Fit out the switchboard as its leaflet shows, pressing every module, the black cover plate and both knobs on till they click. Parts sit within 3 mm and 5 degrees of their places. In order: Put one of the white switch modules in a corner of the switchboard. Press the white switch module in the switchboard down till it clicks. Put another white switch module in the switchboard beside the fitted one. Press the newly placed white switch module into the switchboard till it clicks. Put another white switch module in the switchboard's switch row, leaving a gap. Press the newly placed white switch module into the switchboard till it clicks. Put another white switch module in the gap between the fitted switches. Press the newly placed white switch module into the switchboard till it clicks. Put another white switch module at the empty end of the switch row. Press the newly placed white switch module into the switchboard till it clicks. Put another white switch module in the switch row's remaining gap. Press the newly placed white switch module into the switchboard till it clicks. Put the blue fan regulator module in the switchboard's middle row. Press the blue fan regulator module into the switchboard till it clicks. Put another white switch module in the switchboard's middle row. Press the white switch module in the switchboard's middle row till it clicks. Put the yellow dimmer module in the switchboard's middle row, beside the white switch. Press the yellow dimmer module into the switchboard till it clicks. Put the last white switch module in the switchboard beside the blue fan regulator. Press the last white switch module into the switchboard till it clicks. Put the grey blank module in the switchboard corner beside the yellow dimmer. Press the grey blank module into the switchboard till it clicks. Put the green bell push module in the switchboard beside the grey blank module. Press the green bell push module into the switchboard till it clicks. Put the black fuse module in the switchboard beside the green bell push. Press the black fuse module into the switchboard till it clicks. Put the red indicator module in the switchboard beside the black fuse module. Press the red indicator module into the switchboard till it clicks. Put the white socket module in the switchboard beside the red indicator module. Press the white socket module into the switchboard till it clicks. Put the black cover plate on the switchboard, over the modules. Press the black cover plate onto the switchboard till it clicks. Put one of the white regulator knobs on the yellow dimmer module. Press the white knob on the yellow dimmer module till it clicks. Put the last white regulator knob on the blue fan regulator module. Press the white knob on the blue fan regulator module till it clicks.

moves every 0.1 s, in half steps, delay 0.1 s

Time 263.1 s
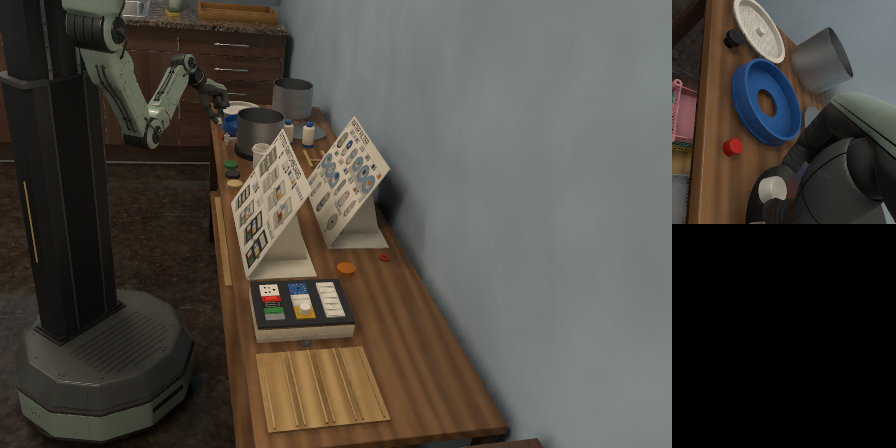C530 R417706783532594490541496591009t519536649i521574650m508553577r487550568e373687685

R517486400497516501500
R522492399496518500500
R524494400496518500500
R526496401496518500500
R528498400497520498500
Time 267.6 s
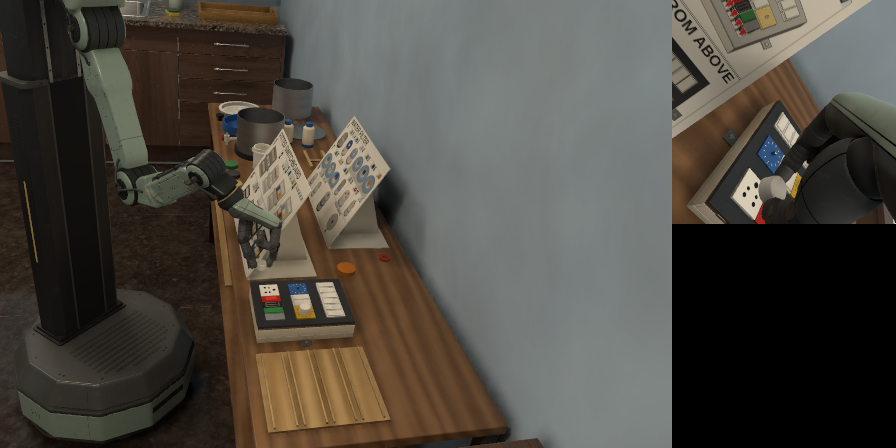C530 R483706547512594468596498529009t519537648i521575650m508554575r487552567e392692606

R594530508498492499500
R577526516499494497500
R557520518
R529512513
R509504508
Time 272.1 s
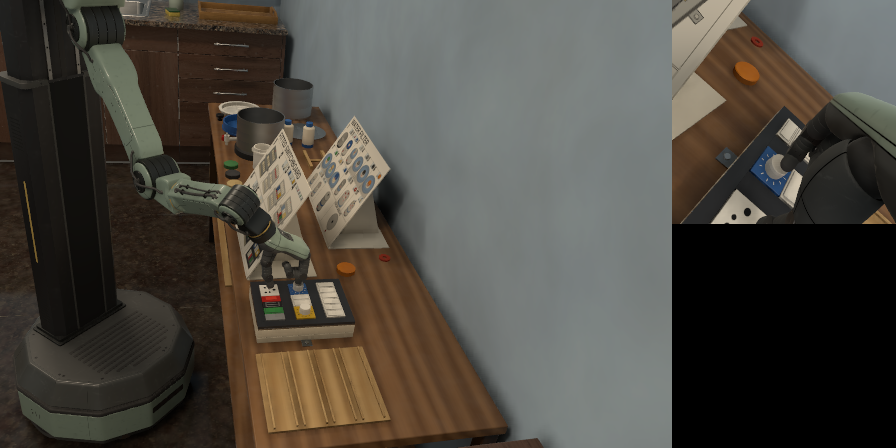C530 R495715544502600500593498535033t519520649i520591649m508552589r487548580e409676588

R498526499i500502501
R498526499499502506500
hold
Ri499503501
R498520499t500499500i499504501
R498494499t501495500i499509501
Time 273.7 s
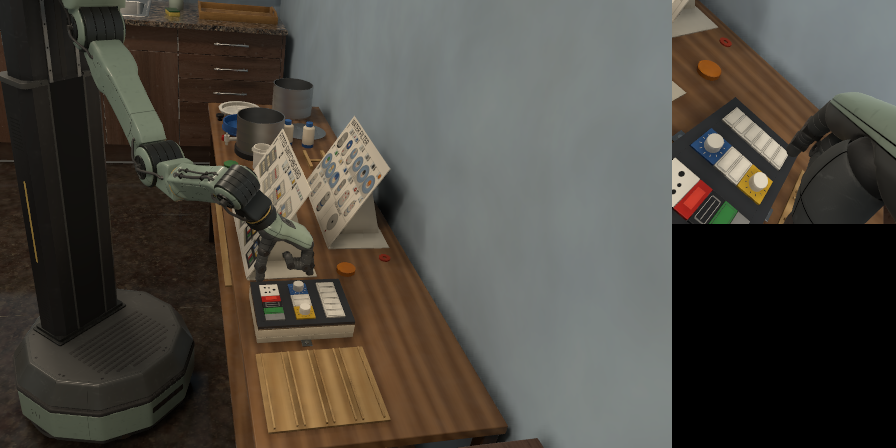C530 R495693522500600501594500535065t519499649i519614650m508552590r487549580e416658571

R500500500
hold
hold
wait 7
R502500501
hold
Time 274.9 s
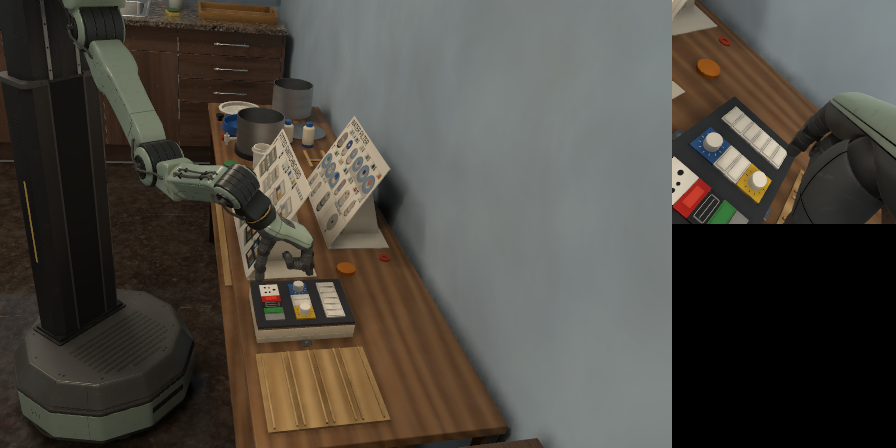C530 R495693522500600500594500535066t519499649i519614650m508552590r487549580e415658571

hold
R498500499
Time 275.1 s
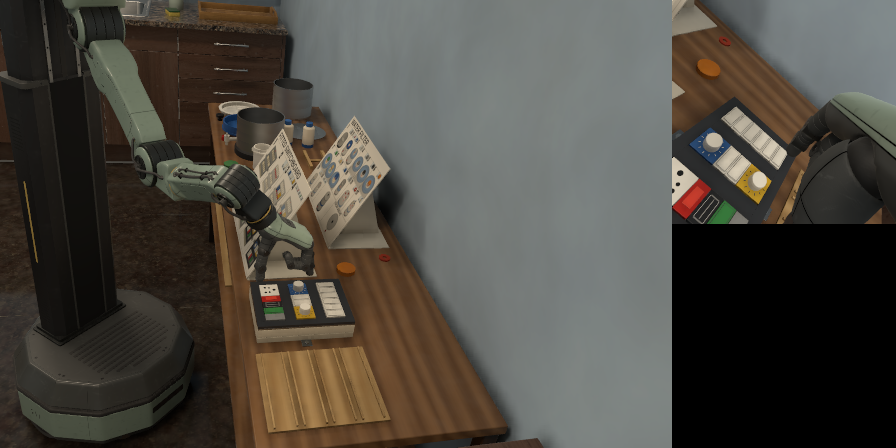C530 R495693522500600500594500535066t519499649i519614650m508552590r487549580e416658571

done
